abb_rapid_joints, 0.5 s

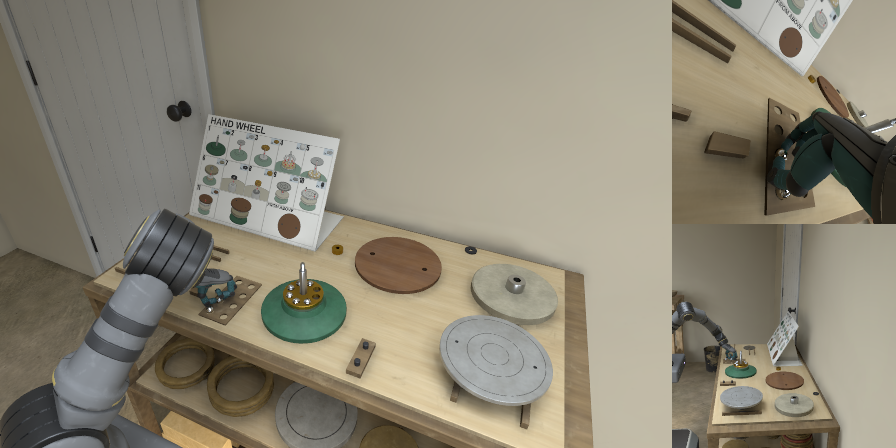R joints -150 -42 -117 118 -92 62 117, 481 99 14, 0 -1 -100, 85 -53 1, 5, tips 14 26 90, 15 50 91, 5 37 59. Torso joints 451. Base. Camera -71 -422 701, 77 33 -55, 41 -91 2
MoveAbsJ [-149.8,-41.7,-117.3,118.2,-92.2,62.0,117.4], vmax, fine, tool0;
g_MoveTo 4.7;
Set_thumb [14.3,25.8,89.9];
Set_index [15.2,49.6,91.3];
Set_middle [5.2,36.7,59.4];
Set_torso [450.6];
Set_base [0.0,0.0,0.0];

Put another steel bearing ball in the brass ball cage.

MoveAbsJ [-127.3,-31.5,-104.5,125.5,-87.0,49.1,102.3], vmax, fine, tool0;
g_MoveTo 0.0;
Set_thumb [14.9,30.9,88.1];
Set_index [16.1,44.2,88.5];
Set_middle [5.2,36.7,55.2];
Set_base [-0.2,-0.2,0.0];
